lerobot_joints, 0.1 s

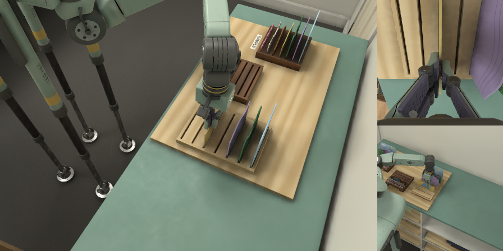R joints -40 107 85 110 72 88 27, 664 -134 102, 0 0 -100, 99 -12 0, 2. Torso joints 619. Base. Camera 763 -621 794, -19 54 -82, 95 33 0
{"j1.pos": -40.1, "j2.pos": 107.3, "j3.pos": 85.2, "j4.pos": 110.1, "j5.pos": 72.3, "j6.pos": 88.4, "j7.pos": 26.7, "grip.pos": 2, "t1.pos": 618.5, "forward.pos": 0.0, "left.pos": 0.0, "turn_left.pos": 0.0}

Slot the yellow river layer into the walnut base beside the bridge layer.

{"j1.pos": -42.0, "j2.pos": 109.2, "j3.pos": 81.9, "j4.pos": 108.9, "j5.pos": 69.4, "j6.pos": 91.1, "j7.pos": 28.7, "grip.pos": 0, "t1.pos": 618.5, "forward.pos": 0.0, "left.pos": 0.0, "turn_left.pos": 0.0}
